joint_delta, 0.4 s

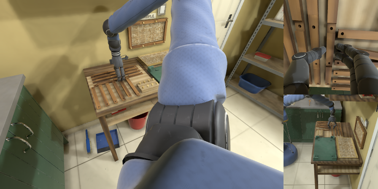R joints -25 121 -3 102 -53 21 -28, 611 -719 34, 0 0 -100, -80 59 0, 29, tips 0 -26 177, 15 25 178, -15 25 178. Torso joints 559. Base. Head -63 42. Camera 92 -83 582, 34 -66 -67, -89 -45 0

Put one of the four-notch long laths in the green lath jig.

R500500500500500499500491t500505500i500494501m500497501 B500500500
